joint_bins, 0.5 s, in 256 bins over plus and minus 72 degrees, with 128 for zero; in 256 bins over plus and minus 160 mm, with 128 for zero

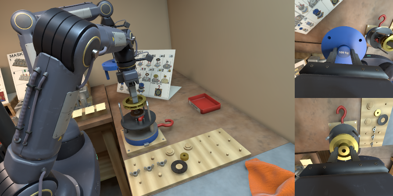R joints -29 40 29 83 -30 80 65, 384 87 208, 0 0 -100, 0 -100 0, 36. L joints -5 0 -10 87 -20 92 -5, 372 346 313, 0 0 -100, 0 -100 0, 43. Torso joints 458. Base. Camera 300 -563 525, 18 87 -45, 95 -28 -16

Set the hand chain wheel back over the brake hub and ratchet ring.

129 131 126 135 126 119 130 0 128 128 128 128 128 128 128 78 128 128 128 128
